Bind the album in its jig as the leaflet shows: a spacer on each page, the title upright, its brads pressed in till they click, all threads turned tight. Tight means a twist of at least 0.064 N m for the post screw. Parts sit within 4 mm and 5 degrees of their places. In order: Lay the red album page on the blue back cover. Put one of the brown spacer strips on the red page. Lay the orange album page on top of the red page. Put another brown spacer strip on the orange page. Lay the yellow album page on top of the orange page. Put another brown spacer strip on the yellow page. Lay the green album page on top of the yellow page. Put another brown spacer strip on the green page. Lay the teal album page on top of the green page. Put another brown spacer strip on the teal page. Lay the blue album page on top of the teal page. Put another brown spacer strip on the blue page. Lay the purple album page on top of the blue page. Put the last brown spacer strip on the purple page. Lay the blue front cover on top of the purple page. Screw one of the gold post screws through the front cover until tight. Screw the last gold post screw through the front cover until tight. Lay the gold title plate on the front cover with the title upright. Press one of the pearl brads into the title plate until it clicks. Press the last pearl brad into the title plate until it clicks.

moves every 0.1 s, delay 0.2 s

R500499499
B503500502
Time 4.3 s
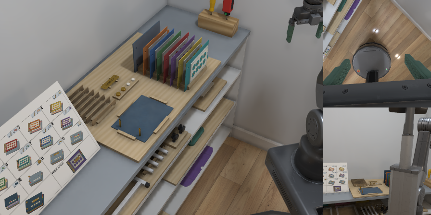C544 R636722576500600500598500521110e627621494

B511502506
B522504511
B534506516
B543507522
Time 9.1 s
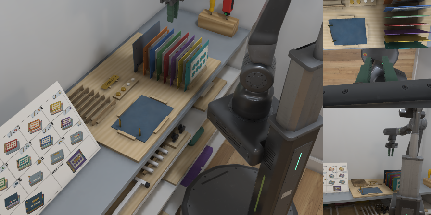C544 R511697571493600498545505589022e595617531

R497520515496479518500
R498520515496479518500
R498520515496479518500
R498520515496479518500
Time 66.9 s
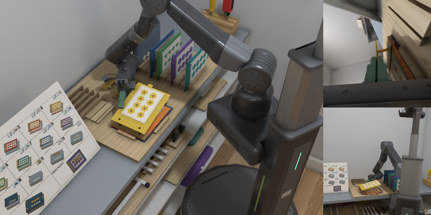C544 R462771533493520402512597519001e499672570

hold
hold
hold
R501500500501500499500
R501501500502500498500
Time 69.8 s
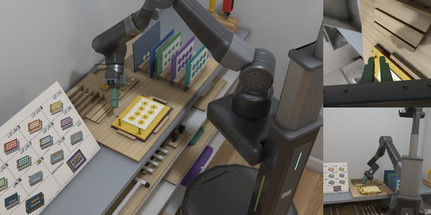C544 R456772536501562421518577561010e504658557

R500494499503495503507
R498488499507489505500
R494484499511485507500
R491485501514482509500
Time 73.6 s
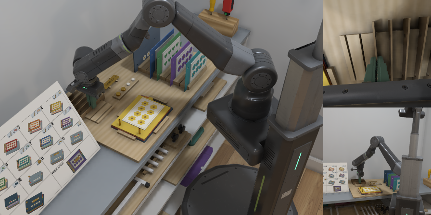C544 R433780546500600500415500552002e500659532

R511473497498509500500
R518472496497517499500
R523478493496522499500
R526487490495525499500
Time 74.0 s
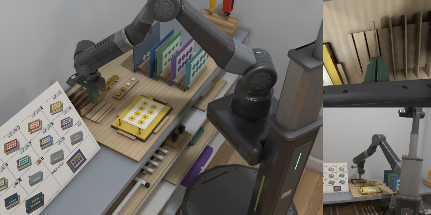C544 R437770545500600497423502564002e506652532

R527494487494527498500
R527496486494528498500
R528498487494527499500
R528498487494527499500
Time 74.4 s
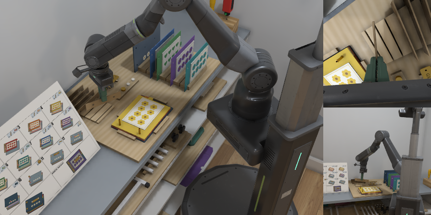C544 R448767540500599489454510588002e514644532

R527498486494527498500
R527498486494527498500
R528499487494527499500
R527499487494528499500
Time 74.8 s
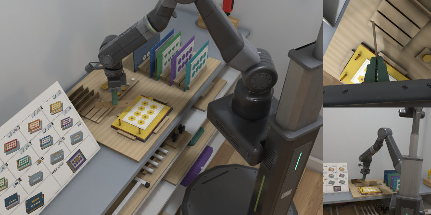C544 R459766534496598481493518598002e521638531

R526502487494528498500
R525507488495526498500
R522514490495523499500
R517518491496519499500
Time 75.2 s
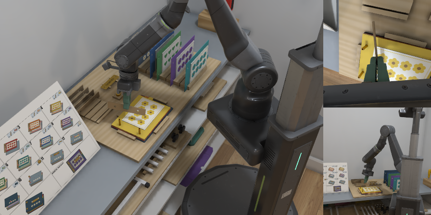C544 R471768529489597477534526591002e528634530

R511517495498511499500
R505512498499504500500
R502505500
hold
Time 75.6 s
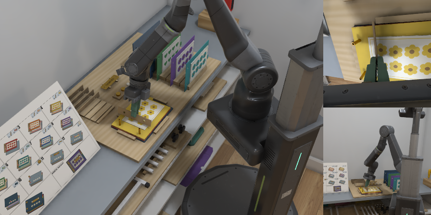C544 R475775526485596475550529582002e525635529

hold
R501500500500500500540
R501500500500501500540
R501499500500500500540
R501499501500500500540
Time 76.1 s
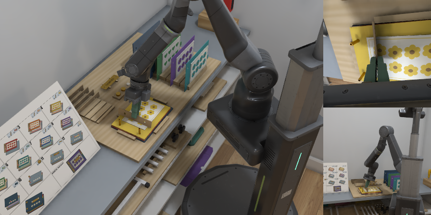C544 R475775526485596475551529581002e525636529

R500499501500500500535
hold
hold
R501500500
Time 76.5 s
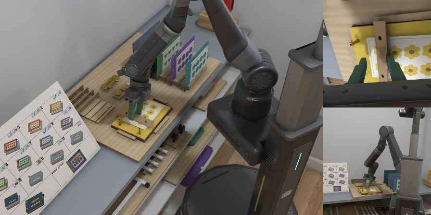C544 R475775527485596475550529581045e525635529

R502501500502500499500
R502503501506500497500
R502506503510500494500
R503508504513500491500
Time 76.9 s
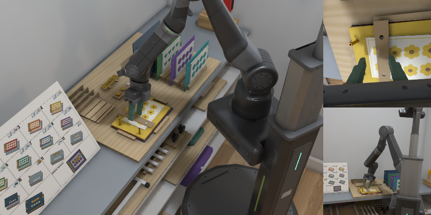C544 R476776527487597479551525582045e524636528

R503508504514500492500
R503506504511500494500
R503503503507500496500
R502501502
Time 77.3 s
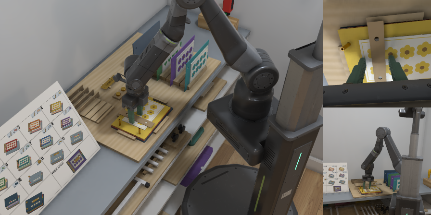C544 R476779528498600497552503585045e521639522

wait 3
R500500500500500500460
R501500500500500500460
R501500500500500500460
hold
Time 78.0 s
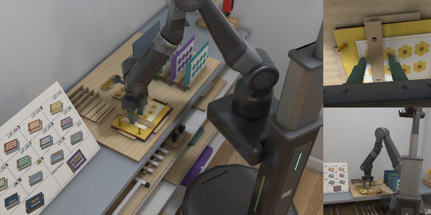C544 R477779529500600500552500585045e520640521

R500500501500500500472
hold
hold
hold
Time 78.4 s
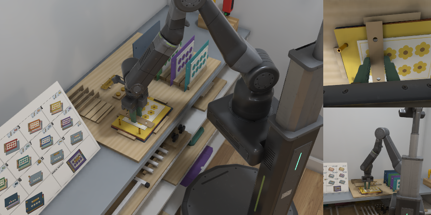C544 R477779529500600500552500585027e520640521

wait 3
R501501501
hold
hold
R499493497
R498485493
R496480485
R494480479
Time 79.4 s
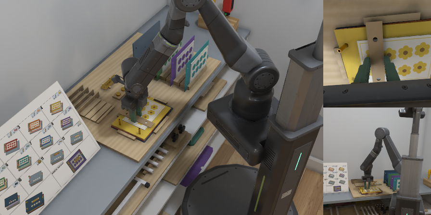C544 R476777528500600500552500585027e523638520

R491487476500499500500
R490495478
R492501485
R495502492
